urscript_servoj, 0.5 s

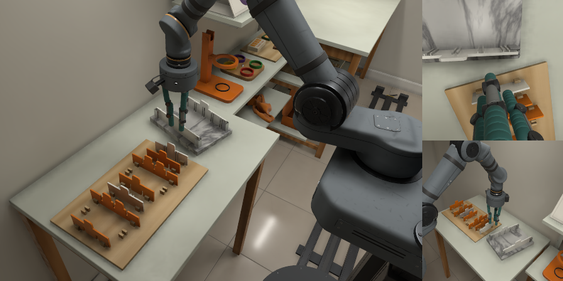R joints -14 18 40 101 -12 45 47, 595 14 916, 0 0 -100, -88 -47 0, 28. Torso joints 795. Camera 139 644 1535, 36 -66 -66, -85 -53 7
servoj([-0.2492, 0.3116, 0.6945, 1.7708, -0.2101, 0.7884, 0.8128])
rq_move(199)
set_torso([0.795])

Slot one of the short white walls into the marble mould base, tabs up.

servoj([-0.3285, 0.2914, 0.7257, 1.8104, -0.1748, 0.6984, 0.8822])
